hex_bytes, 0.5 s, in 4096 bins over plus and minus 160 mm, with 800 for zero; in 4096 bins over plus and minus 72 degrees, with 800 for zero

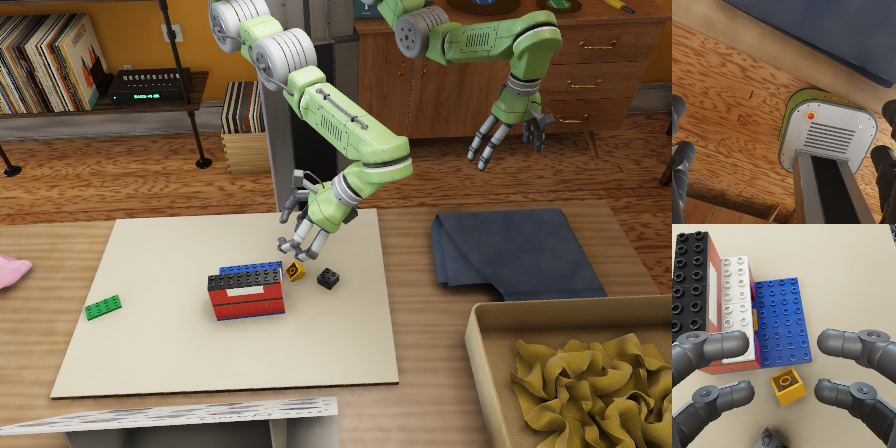R -108 701 671, -70 71 -1, -1 0 100, 40, tips 19 -28 131, 18 28 131, -18 28 130, -18 -28 130. L 345 681 895, -1 100 0, -91 0 -42, 126, tips 18 74 147, 18 -74 147, -18 -74 147, -18 74 147. Base. Camera 824, -2 71 71, 100 2 0

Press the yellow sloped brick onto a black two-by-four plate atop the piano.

6827E79CF9CF908674AF68008008008008008008008008008008008007F87FC7FD800800800000800800800800800800800800800800800800800800800
